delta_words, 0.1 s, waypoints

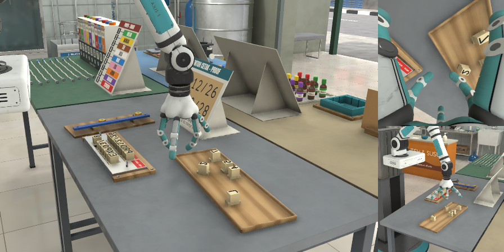R -25 449 1100, 0 100 1, 46 1 -89, 158, tips 0 -119 127, 112 -36 129, 16 22 147, -69 95 130, -25 -8 147. Base. Camera 530, 0 34 94, 100 0 0

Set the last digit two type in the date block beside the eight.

R right 66 down 12 near 32 cw 12 close 1t500500500i500500500m500500500r500500501l500499502 B500500500
